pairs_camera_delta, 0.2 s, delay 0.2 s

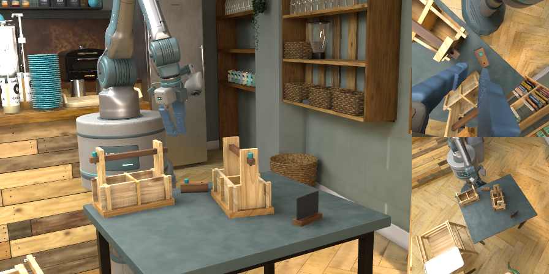R -80 -23 1512, 16 92 36, 62 -38 69, 26. Base. Camera 481, -3 -98 -19

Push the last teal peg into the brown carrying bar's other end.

position x=+28 y=+63 z=+48 rotation rx=+0.5 ry=-16.4 rz=-4.8
